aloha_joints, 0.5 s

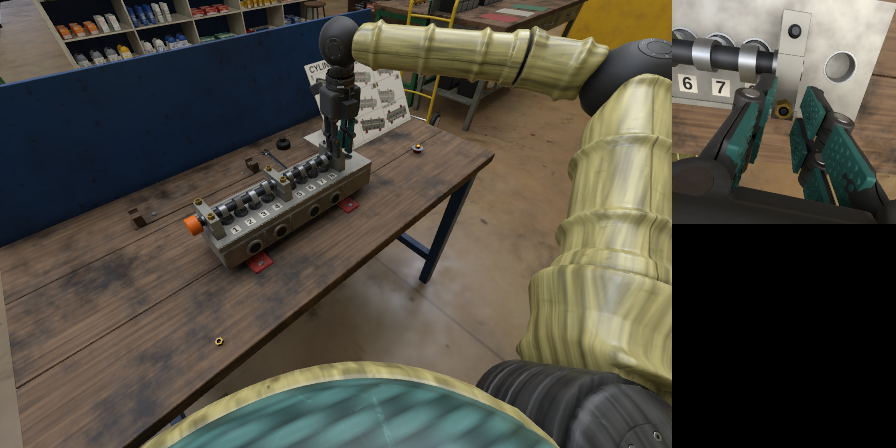R joints 115 54 73 105 -76 -89 -143, 723 -287 175, 1 0 -100, 19 -98 0, 24. Torso joints 582. Base. Camera 124 -31 571, 63 -26 -73, -38 -92 0
[2.006, 0.948, 1.272, 1.834, -1.324, -1.558, -2.487, 0.21, 0.582, 0.000, 0.000, 0.000]

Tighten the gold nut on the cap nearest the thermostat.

[2.007, 0.948, 1.271, 1.837, -1.329, -1.555, -2.481, 0.00, 0.582, 0.000, 0.000, 0.000]
